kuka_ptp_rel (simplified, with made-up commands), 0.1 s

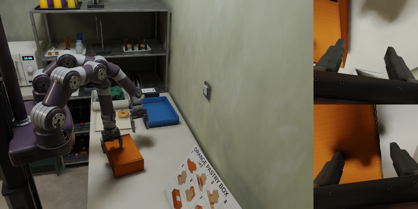R joints -36 43 42 88 -11 6 -42, 344 8 898, 3 0 -100, -100 2 -3, 88. L joints -5 53 40 49 33 41 -111, 539 70 942, 0 -36 -93, 100 -1 0, 76. Torso joints 866. Base. Camera 98 -1112 1803, 37 80 -48, 91 -41 2

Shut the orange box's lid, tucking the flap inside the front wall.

R: PTP_REL {A1 2.18, A2 -2.53, A3 -1.56, A4 3.04, A5 2.70, A6 1.26, A7 -4.88}
L: PTP_REL {A1 1.18, A2 -3.89, A3 1.13, A4 3.49, A5 -3.85, A6 -1.01, A7 1.55}
L: GRIP(52.3)
